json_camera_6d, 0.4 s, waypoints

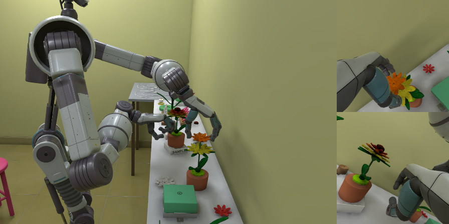R -6 120 1414, 51 82 25, 86 -47 -20, 14, tips 24 34 133, 26 82 135, 9 54 93. L 135 96 1172, -4 95 31, -100 -6 7, 74, tips 21 -11 153, 34 -105 154, 9 -106 154. Camera 692, 4 -95 -31
{"right": {"position": [-0.006, 0.120, 1.414], "rotation": [0.050, -0.318, 0.947, 0.859, -0.470, -0.203], "gripper": 0.014, "thumb": [0.024, 0.034, 0.133], "index": [0.026, 0.082, 0.135], "middle": [0.009, 0.054, 0.093]}, "left": {"position": [0.135, 0.096, 1.172], "rotation": [-0.082, 0.311, -0.947, -0.996, -0.062, 0.066], "gripper": 0.074, "thumb": [0.021, -0.011, 0.153], "index": [0.034, -0.105, 0.154], "middle": [0.009, -0.106, 0.154]}}

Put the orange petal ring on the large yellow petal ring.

{"right": {"position": [-0.006, 0.120, 1.414], "rotation": [0.050, -0.319, 0.947, 0.859, -0.469, -0.203], "gripper": 0.014, "thumb": [0.024, 0.034, 0.133], "index": [0.026, 0.082, 0.135], "middle": [0.009, 0.054, 0.093]}, "left": {"position": [0.133, 0.105, 1.173], "rotation": [-0.082, 0.310, -0.947, -0.996, -0.062, 0.066], "gripper": 0.071, "thumb": [0.022, -0.013, 0.153], "index": [0.034, -0.104, 0.154], "middle": [0.009, -0.105, 0.154]}}
